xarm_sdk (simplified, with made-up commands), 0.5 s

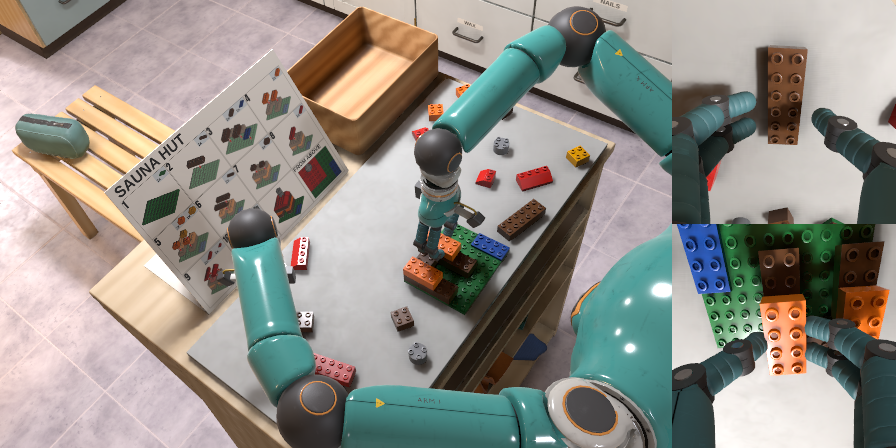R 444 -2 934, -2 -1 -100, -2 100 -1, 25, tips 0 -20 145, 12 22 146, -12 22 146. L 591 272 923, 0 1 -100, 58 -81 -1, 43, tips 0 31 146, 12 -29 146, -12 -30 147. Base. Camera 46 583 1951, 45 -40 -80, -77 -63 -13
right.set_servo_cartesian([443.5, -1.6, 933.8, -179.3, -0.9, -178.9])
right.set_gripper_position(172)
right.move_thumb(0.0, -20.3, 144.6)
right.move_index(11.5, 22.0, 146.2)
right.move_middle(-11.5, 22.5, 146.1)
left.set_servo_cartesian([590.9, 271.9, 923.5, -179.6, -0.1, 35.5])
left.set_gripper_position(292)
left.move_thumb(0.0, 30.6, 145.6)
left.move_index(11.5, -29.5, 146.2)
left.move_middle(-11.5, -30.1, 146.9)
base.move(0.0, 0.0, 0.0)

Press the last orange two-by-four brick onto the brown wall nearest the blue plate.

right.set_servo_cartesian([442.8, -3.4, 925.2, -180.1, 0.3, -178.9])
right.set_gripper_position(73)
right.move_thumb(0.0, 2.8, 134.5)
right.move_index(11.5, 1.1, 138.3)
right.move_middle(-11.5, 2.6, 139.2)
left.set_servo_cartesian([590.9, 271.3, 899.5, -179.6, -0.1, 35.4])
left.set_gripper_position(237)
left.move_thumb(0.0, 26.6, 145.1)
left.move_index(11.5, -26.3, 146.2)
left.move_middle(-11.5, -24.9, 146.8)
base.move(-0.1, 0.1, 0.0)
